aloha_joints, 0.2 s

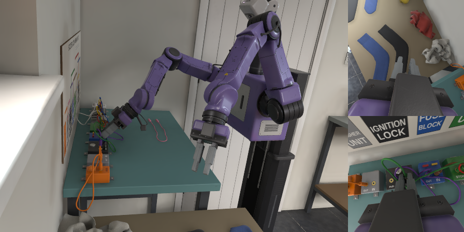R joints 109 12 56 83 -100 -63 109, 670 -38 898, 70 -5 -71, -7 -100 0, 10. L joints 162 -14 -27 124 16 -21 28, 466 445 993, 34 42 -84, 77 -64 -1, 20. Torso joints 686. Base. Camera 777 1058 1349, -32 -90 -31, -95 30 11
[2.831, -0.252, -0.474, 2.157, 0.278, -0.360, 0.492, 0.22, 1.906, 0.201, 0.972, 1.453, -1.738, -1.104, 1.904, 0.11, 0.686, 0.000, 0.000, 0.000]

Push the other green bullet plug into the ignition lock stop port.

[2.831, -0.252, -0.474, 2.157, 0.278, -0.360, 0.492, 0.22, 1.892, 0.202, 0.967, 1.442, -1.740, -1.088, 1.895, 0.00, 0.686, 0.000, 0.000, 0.000]
